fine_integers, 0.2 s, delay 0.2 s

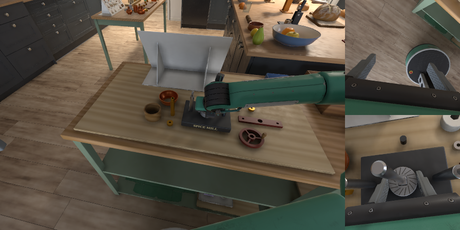R 569 -261 59, 54 -20 -82, -35 -94 0, 57. L 436 419 191, 0 0 -100, 0 -100 0, 110. Base. Camera 133 -16 527, 68 -15 -72, -21 -98 0
56878,-26125,5939,28495,-5056,9018,5681,43585,41938,19102,-31415,-9,27,11000,0,0,0

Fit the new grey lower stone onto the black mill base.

56827,-26073,5880,28460,-5042,9115,7181,43578,41944,19101,-31410,-8,10,11000,5,7,4
